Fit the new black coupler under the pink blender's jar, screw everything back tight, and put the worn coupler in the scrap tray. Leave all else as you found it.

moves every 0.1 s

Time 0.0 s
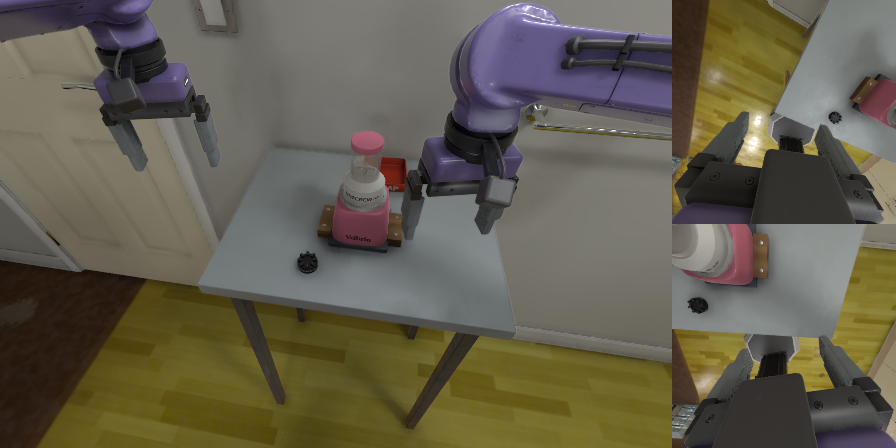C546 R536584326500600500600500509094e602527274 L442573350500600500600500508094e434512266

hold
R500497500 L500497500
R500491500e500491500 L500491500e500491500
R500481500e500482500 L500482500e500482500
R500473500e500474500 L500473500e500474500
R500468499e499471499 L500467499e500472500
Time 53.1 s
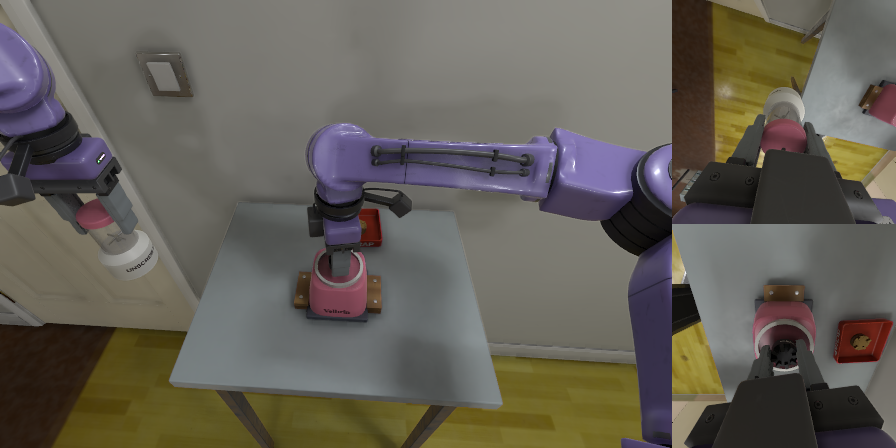C546 R500615335500600500498500600035e579552306 L418587331500600500600500500051e387527253

R501501500500569500500e494477493
R501501500500569500500
R500501500500569500500e491475491
R500501500500569500500
R500501499500569500500e489476490
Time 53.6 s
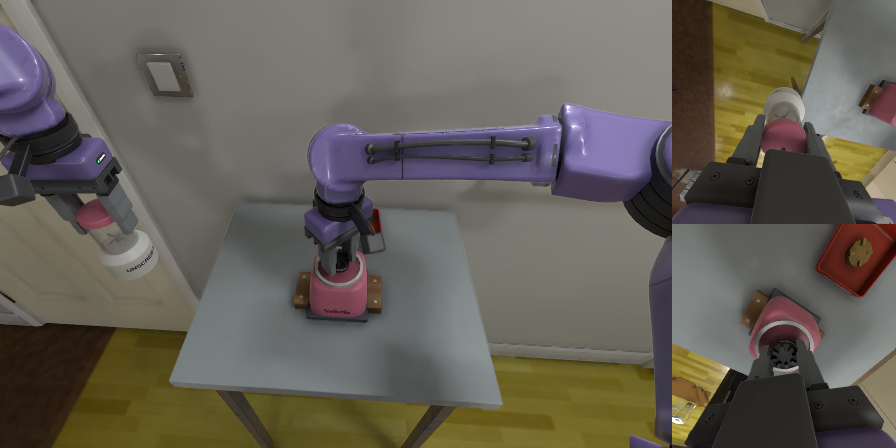C546 R500615336500600500584500554035e575542302 L418587331500600500600500500051e387527253

R500501499500570500500
R500501499500570500500e487476488
R500501499500569500500
R500500499500569500500e483477486
R500500499500569500500
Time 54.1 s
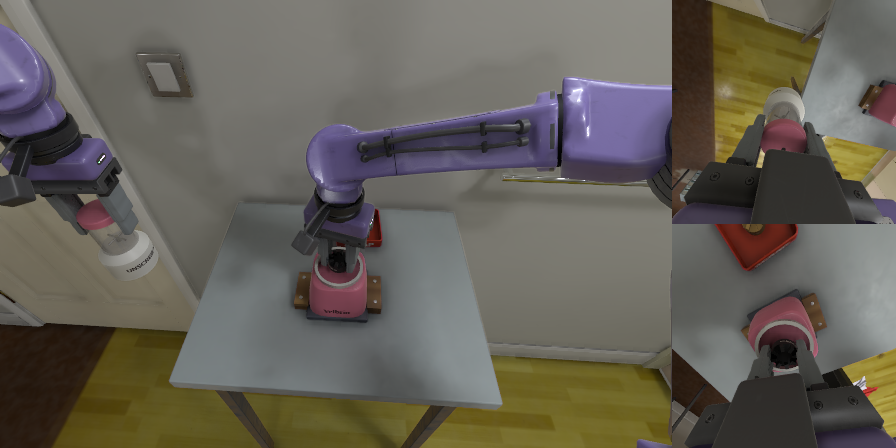C546 R501615335500600500590500457035e569531297 L418587331500600500600500500051e387527253

R500500499500569500500e480478483
R500500499500569500500
R500500499500565500500e471476478
R500500500500547500500
R500500500500525500500
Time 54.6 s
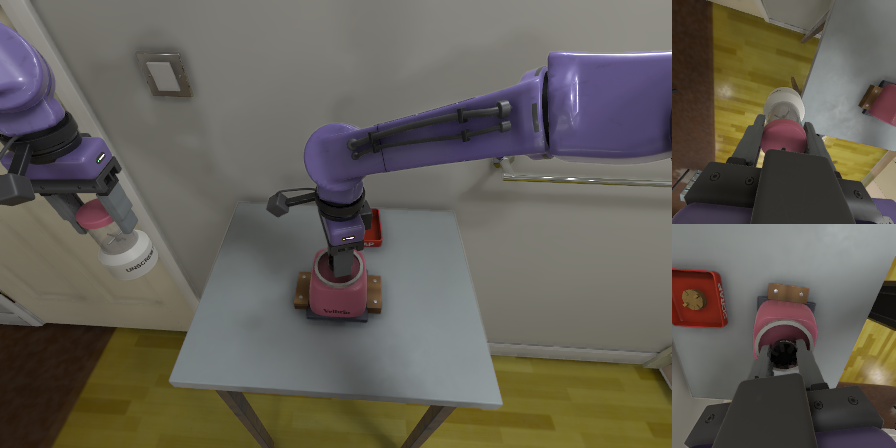C546 R501615335500600500517500402035e559521289 L418587331500600500600500500051e387527253

hold
hold
hold
hold
R499500500500477500511
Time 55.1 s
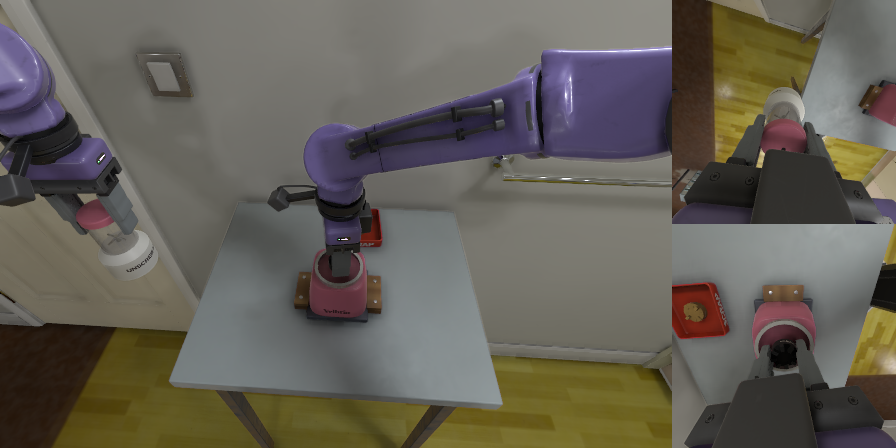C546 R501615335500600500510500400035e558521288 L418587331500600500600500500051e387527253

R499500500500453500500
R500500500500435500500e523518517
R501500500500430500500
R501500500500429500500e525524519
R500500500500429500500
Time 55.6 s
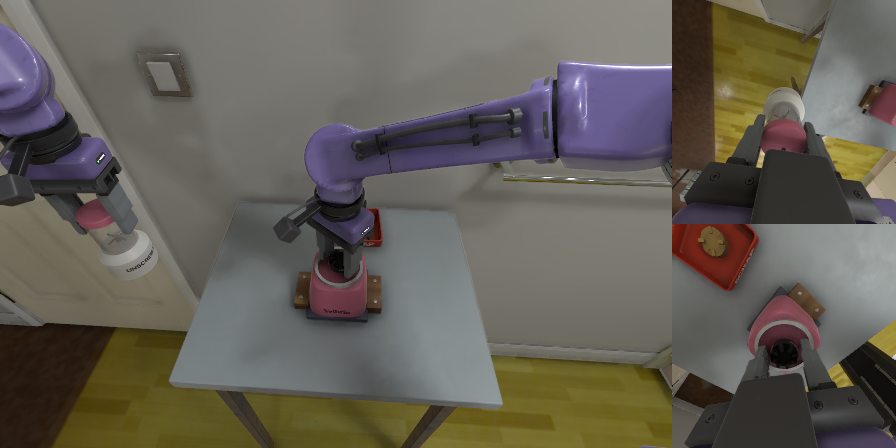C546 R501615335500600500580500441046e566527294 L418587331500600500600500500051e387527253

R500500500500429500500e521526517
R500500500500429500500
R500500500500429500500e517527515
R500500500500429500500
R500500500500430500500e514528513
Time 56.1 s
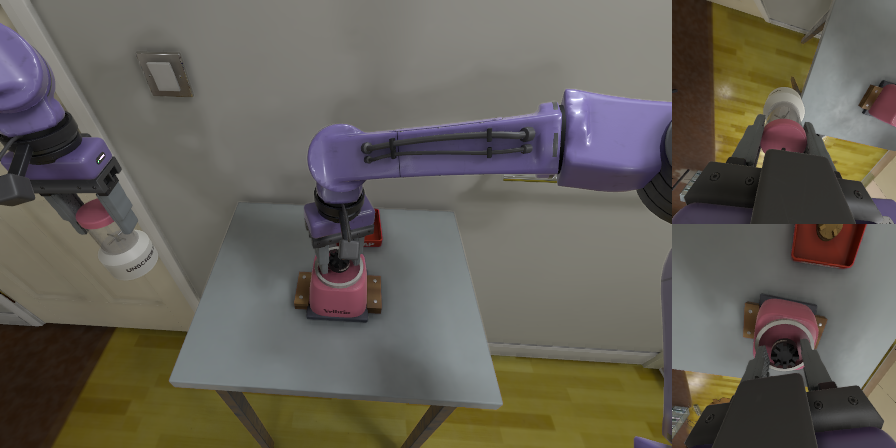C546 R500615335500600500592500540046e574538301 L418587331500600500600500500051e387527253

R500500500500430500500
R500500500500429500500e510528511
R501500500500429500500
R500500500500429500500e507527509
R501500500500429500500
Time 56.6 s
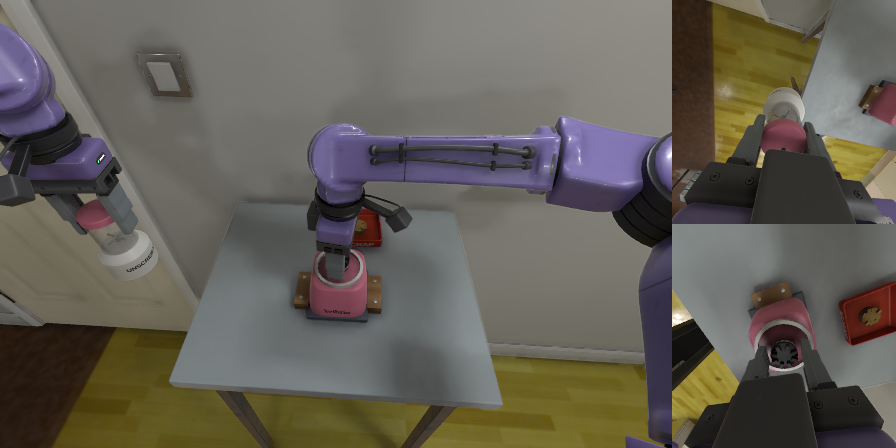C546 R501615335500600500511500599046e578549305 L418587331500600500600500500051e387527253

R500500500500429500500e504528508
R500500500500429500500
R500500500500429500500e503526506
R500500500500429500500
R500500499500429500500e501526505
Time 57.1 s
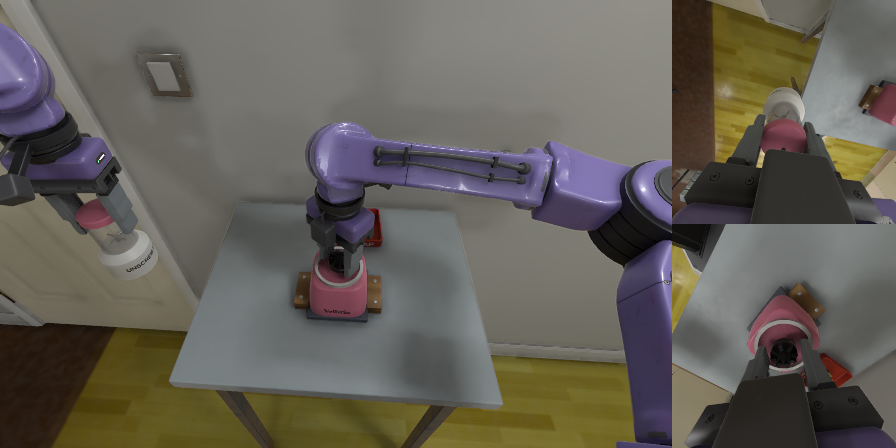C546 R501615335500600500420500559046e580560308 L418587331500600500600500500051e387527253

R500500499500429500500
R500500500500429500500e499528504
R500500500500429500500
R500500500500429500500
R500500500500429500500e498525502
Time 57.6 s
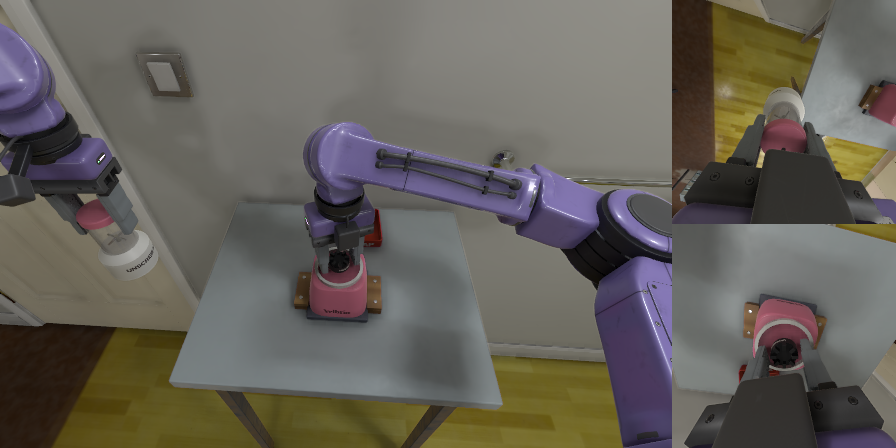C546 R500615335500600500408500460046e579571309 L418587331500600500600500500051e387527253

R500500500500429500500
R500500500500429500500e494528501
R501499500500429500500
R501500499500433501500
R500500499500452500500e496519499
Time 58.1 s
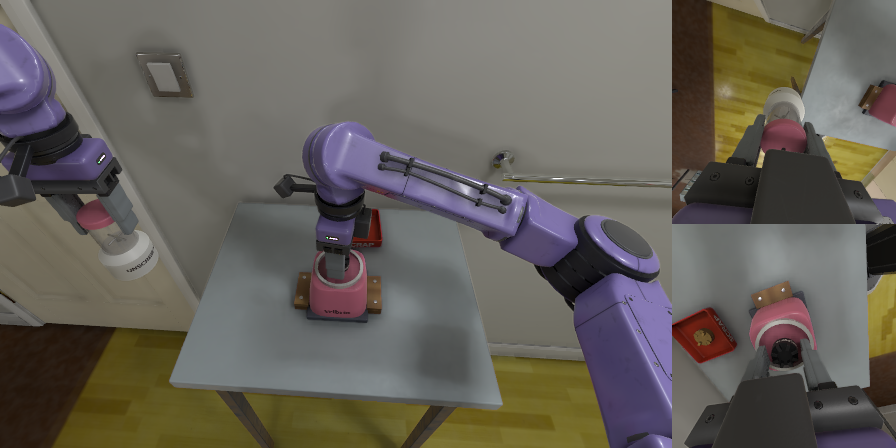C546 R501615335500600500488500401046e578581310 L418587331500600500600500500051e387527253

hold
R500500500500492500500
hold
hold
hold
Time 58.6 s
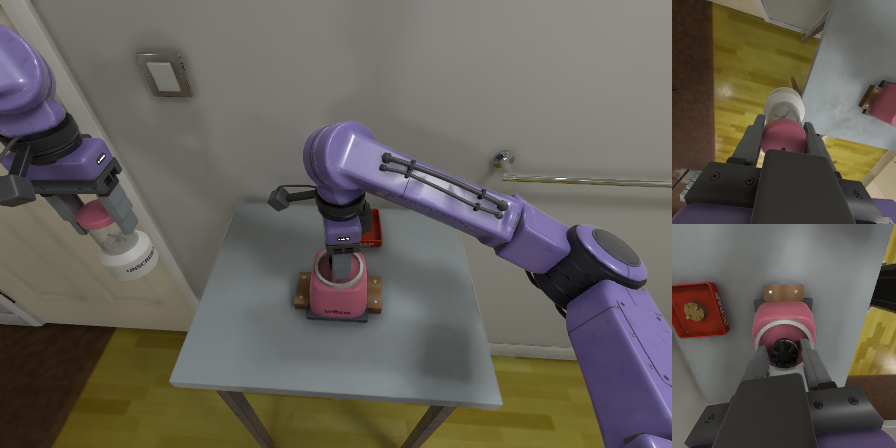C546 R501615335500600500510500401046e577584309 L418587331500600500600500500051e387527253

R500500500500523500481
R500500500500546500500
R500500500500565500500e505475501
R500500500500570500500
R500500500500571500500e505474499
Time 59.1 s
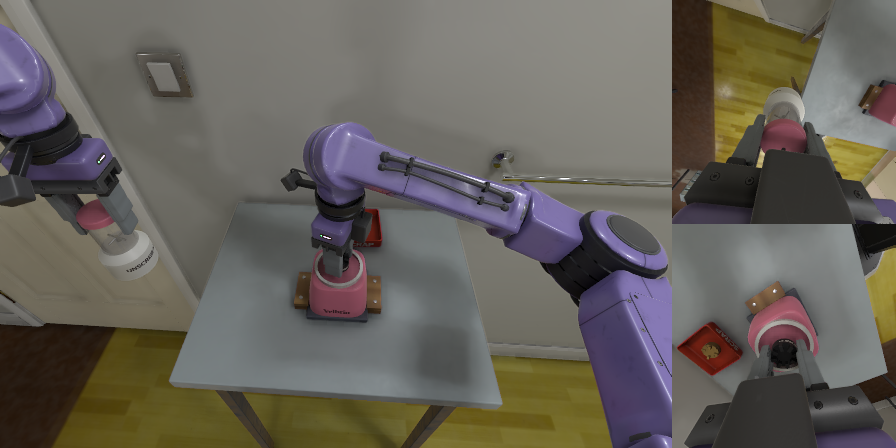C546 R500615335500600500450500413035e579577310 L418587331500600500600500500051e387527253

R500500500500571500500e503474499
R500500500500571500500
R500500500500571500500e501475498
R500500500500571500500
R500500500500571500500e500477497
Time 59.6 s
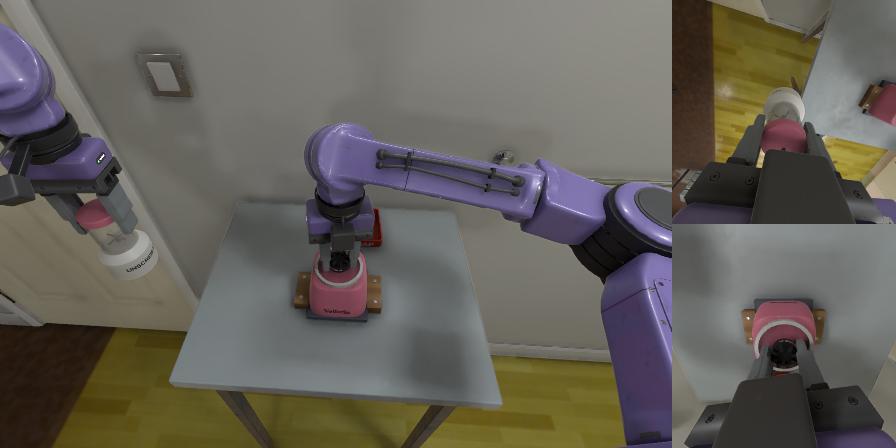C546 R500615335500600500400500499035e580566309 L418587331500600500600500500051e387527253

R500500500500571500500
R500500500500571500500e498477496
R500500500500571500500
R500500500500572500500e496477495
R500500500500572500500
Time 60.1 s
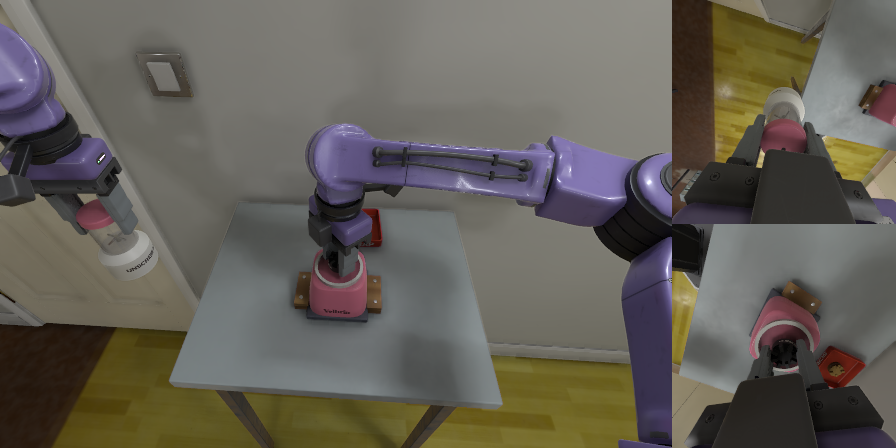C546 R500615335500600500450500586035e579556307 L418587331500600500600500500051e387527253

R500500500500571500500e495475493
R500500500500571500500
R500500500500571500500e493476492
R500500500500571500500
R500500500500571500500e491476491
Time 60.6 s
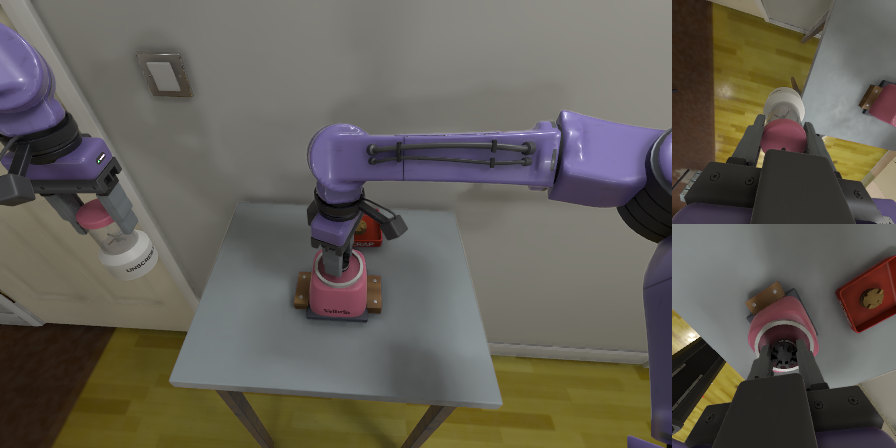C546 R500615335500600500550500587035e577545304 L418587331500600500600500500051e387527253

R500500500500571500500
R500500500500571500500e488475489
R500500500500571500500
R500500500500571500500e486476486
R500500499500571500500
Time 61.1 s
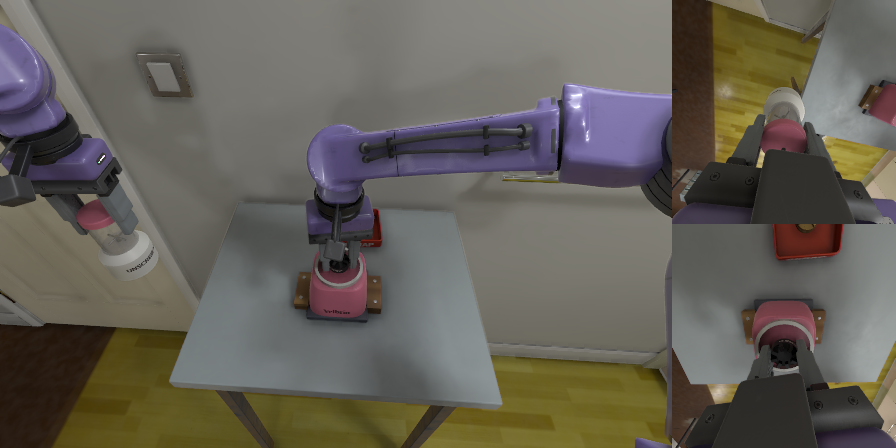C546 R500615335500600500600500500035e571534298 L418587331500600500600500500051e387527253

R500500499500571500500e482477484
R500500499500571500500
R500500499500571500500e478478483
R500500500500571500500
R500500500500567500500
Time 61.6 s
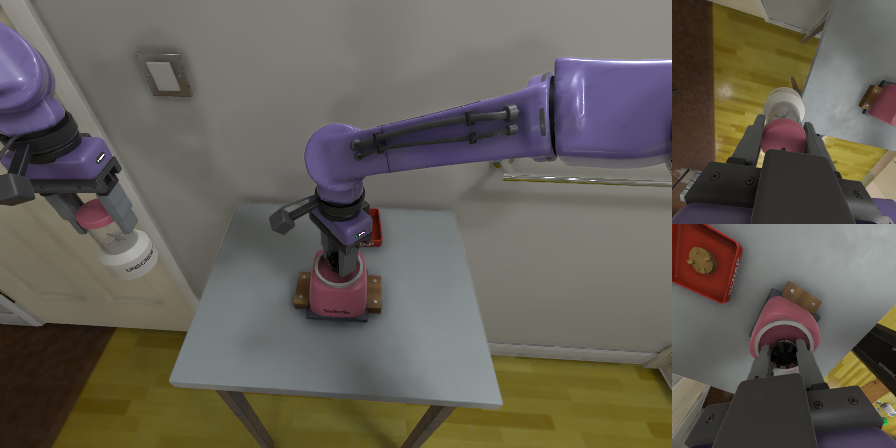C546 R501615335500600500550500414035e562524291 L418587331500600500600500500051e387527253

R500500500500548500500
R500500500500526500500
hold
hold
hold
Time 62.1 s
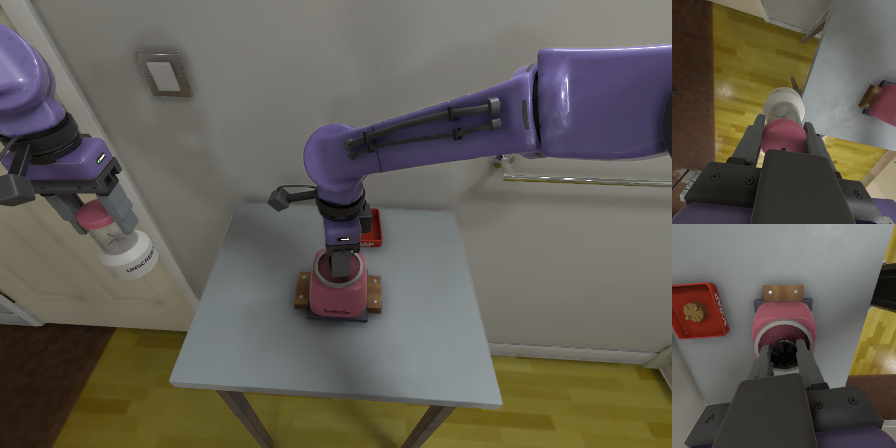C546 R501615335500600500510500400035e556520287 L418587331500600500600500500051e387527253

hold
R500500500500476500511
R500500500500453500500
R500500500500435500500e525518518
R501500500500430500500
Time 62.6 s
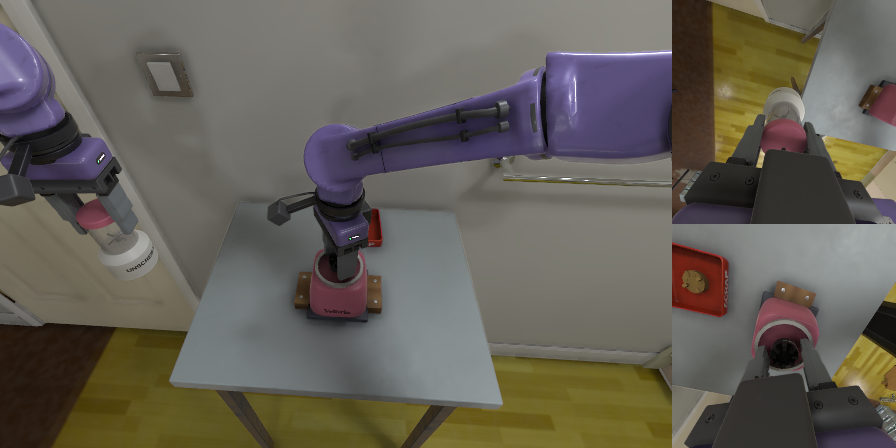C546 R501615335500600500549500413046e561523290 L418587331500600500600500500051e387527253

R500500500500429500500e526524520
R500500500500429500500
R500500500500429500500e521526518
R500500500500430500500
R500500500500430500500e518527515
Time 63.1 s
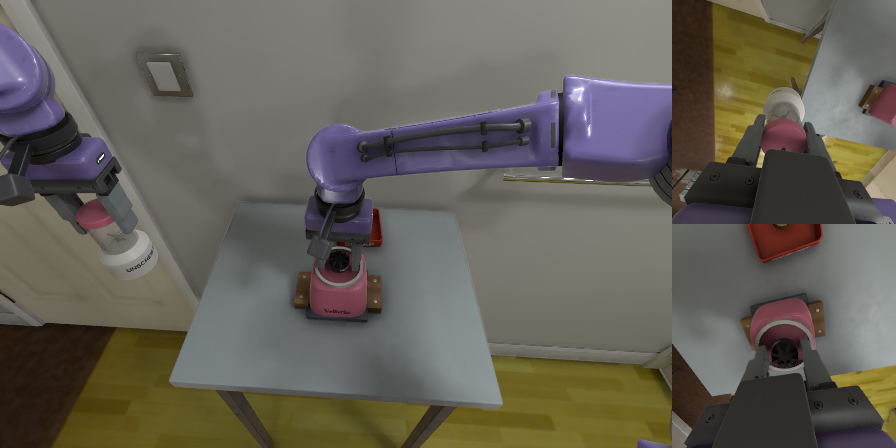C546 R500615335500600500600500499046e571533298 L418587331500600500600500500051e387527253

R501500500500429500500
R501500500500429500500e514527513
R500500500500429500500
R500500500500429500500e510527511
R500500500500429500500
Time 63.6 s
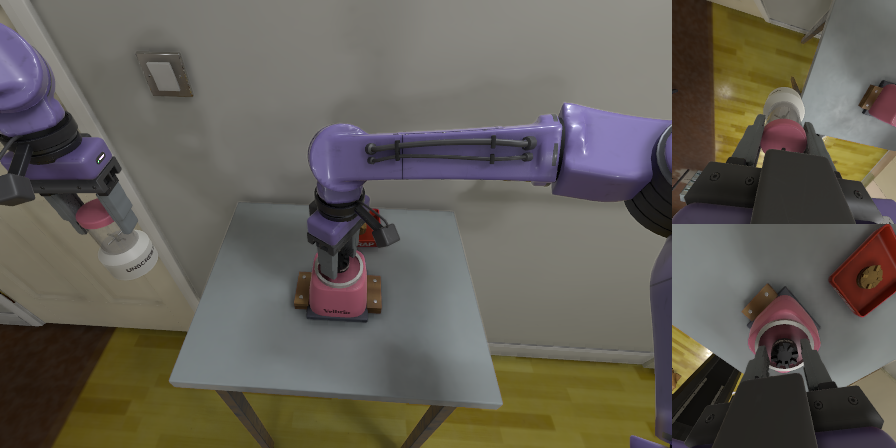C546 R500615335500600500551500586046e576544303 L418587331500600500600500500051e387527253

R500500500500429500500e508528510
R500500500500429500500
R500500500500429500500e506527508
R500500500500429500500
R500500500500429500500e504527506
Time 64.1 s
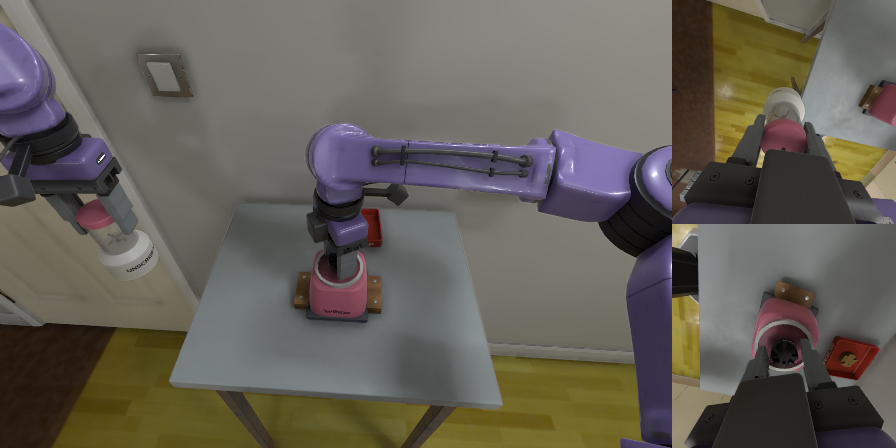C546 R500615335500600500451500587046e579555307 L418587331500600500600500500051e387527253

R500500500500429500500
R500501500500429500500e502527505
R500500499500429500500
R500500499500429500500e500527504
R500500500500429500500
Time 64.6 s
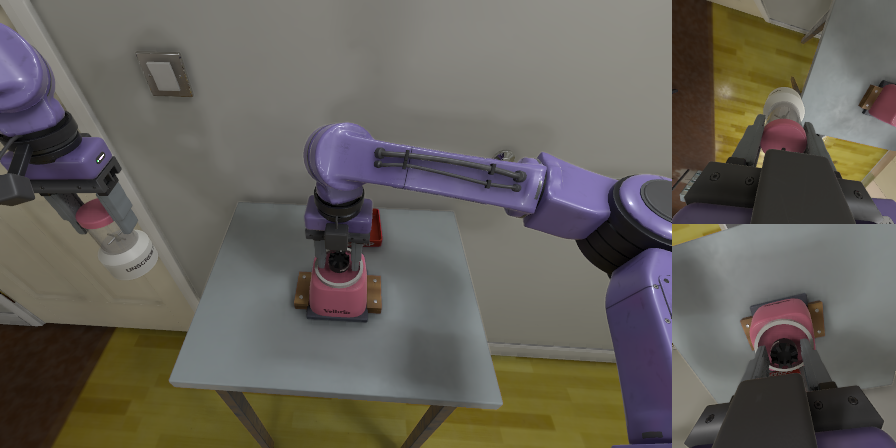C546 R500615335500600500400500501046e580565309 L418587331500600500600500500051e387527253

R500500500500429500500e498528503
R500500500500429501500
R500500500500429501500
R501501500500429500500e495526501
R501500500500429500500
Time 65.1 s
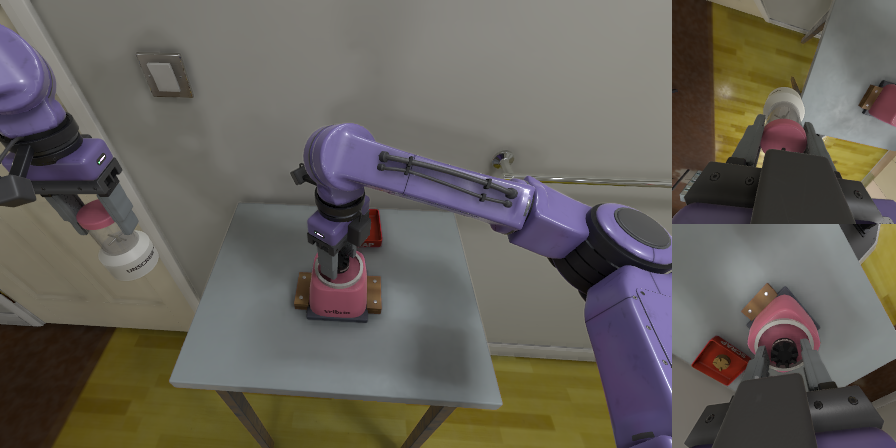C546 R500615335500600500449500414046e579577310 L418587331500600500600500500051e387527253

R500500500500433500500
R500500500500453500500
R500500499500475500500
hold
hold
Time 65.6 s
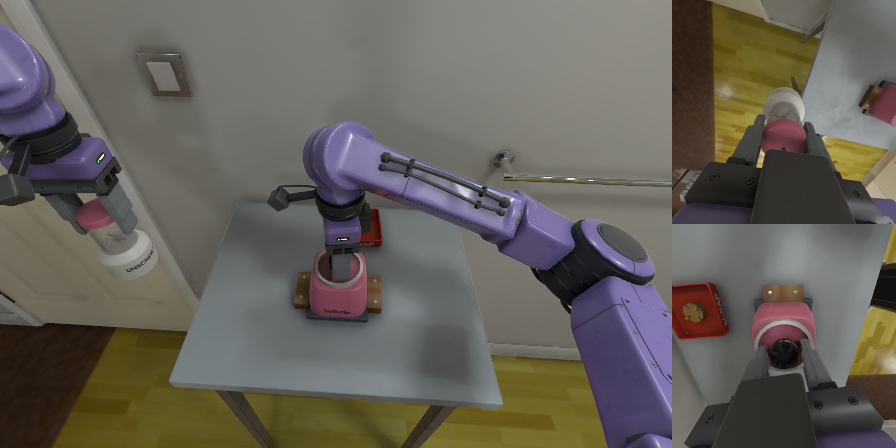C546 R501615335500600500510500400046e577582310 L418587331500600500600500500051e387527253

R500500500
hold
R500500500500513500481e500499500
R500500500500535500500
R500500500500555500500e505483500
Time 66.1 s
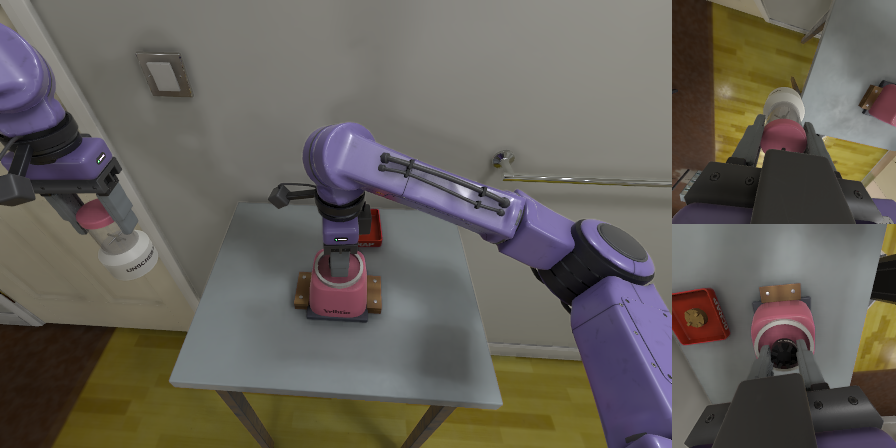C546 R500615335500600500496500400035e578582310 L418587331500600500600500500051e387527253

R500500500500567500500
R500500500500570500500e506476499
R500500500500571500500
R500500500500571499500e504476498
R500500500500571499500
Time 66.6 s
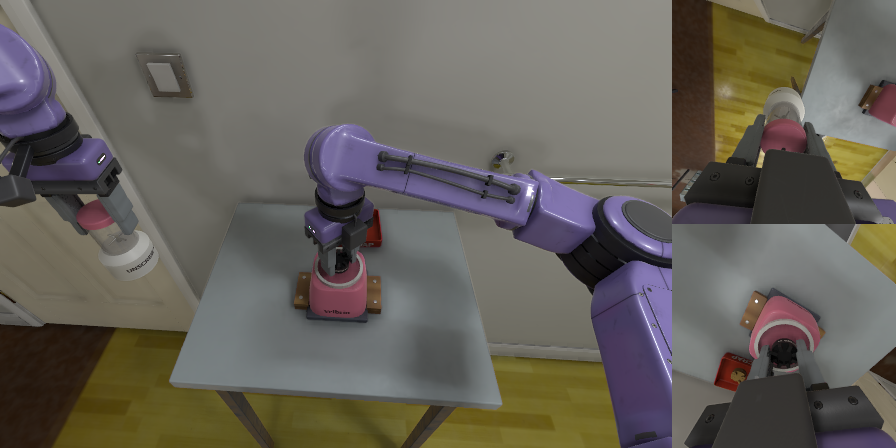C546 R500615335500600500414500450035e580571309 L418587331500600500600500500051e387527253

R500500500500571499500e502476497
R500500500500571499500
R500499500500571500500e500475496
R500499500500571500500
R500499500500571499500e498475495
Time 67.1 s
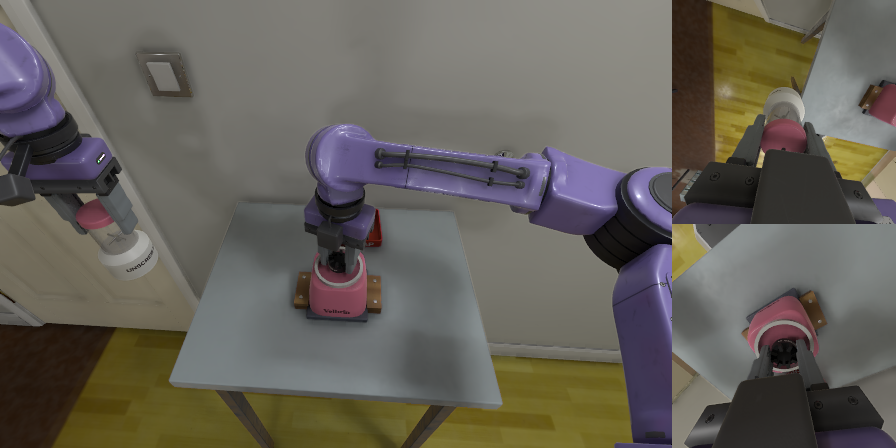C546 R500615335500600500413500550035e580560308 L418587331500600500600500500051e387527253

R500499500500571499500
R500499500500572500500e496476494
R500499500500572500500
R500499500499571500500e494476493
R500499500499571500500
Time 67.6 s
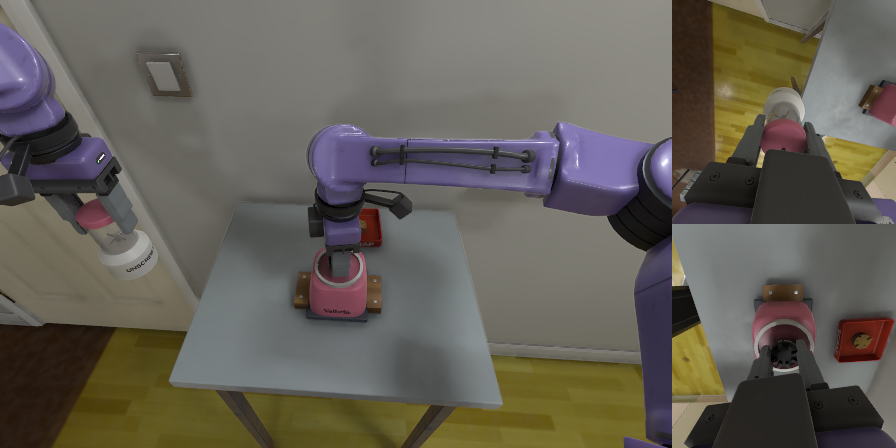C546 R501615335500600500500500600035e578549305 L418587331500600500600500500051e387527253

R500499500500571500500e492475491
R500499500500571500500
R500499500500571500500e490476490
R500499500500571500500
R500499500500571500500
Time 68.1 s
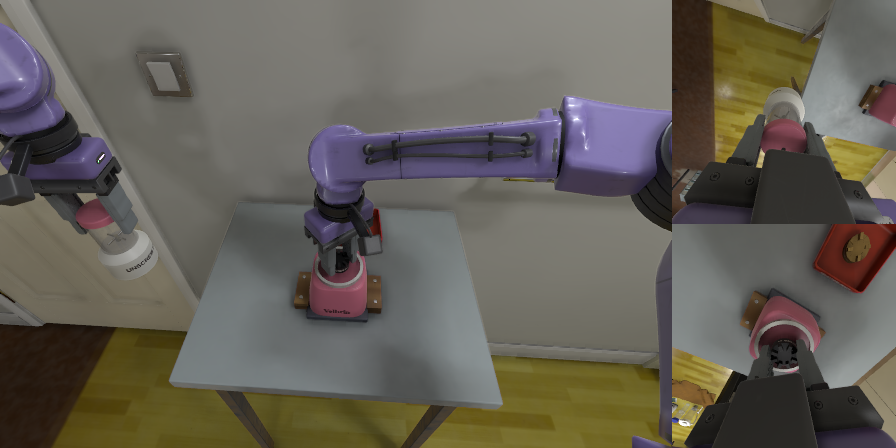C546 R501615335500600500586500550035e574539301 L418587331500600500600500500051e387527253

R500499500500571500500e485474486
R500499500500571500500
R500499500500571500500e483477485
R500499500500571500500
R500499500500571500500e479478483
